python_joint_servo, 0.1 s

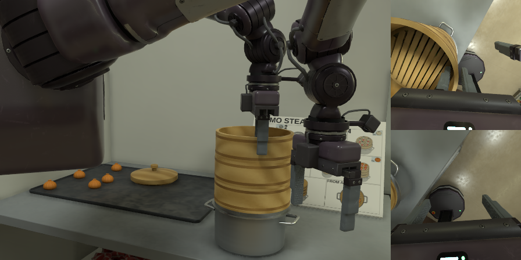R joints 114 39 -117 106 -74 15 154, 473 -178 182, 0 0 -100, 0 -100 0, 110. L joints 124 9 -115 94 -69 32 -30, 469 3 253, 0 0 -100, -41 -91 0, 22. Torso joints 765. Base. Camera 61 -628 400, 37 92 -15, 93 -38 1
right.servo_j([1.988, 0.678, -2.043, 1.844, -1.290, 0.254, 2.696])
right.gripper.move(0.110)
left.servo_j([2.160, 0.160, -2.006, 1.643, -1.199, 0.553, -0.531])
left.gripper.move(0.022)
torso.move(0.765)
base.move(0.000, 0.000, 0.000)

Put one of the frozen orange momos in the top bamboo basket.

right.servo_j([1.989, 0.679, -2.042, 1.846, -1.290, 0.254, 2.697])
left.servo_j([2.165, 0.161, -2.002, 1.646, -1.203, 0.556, -0.530])
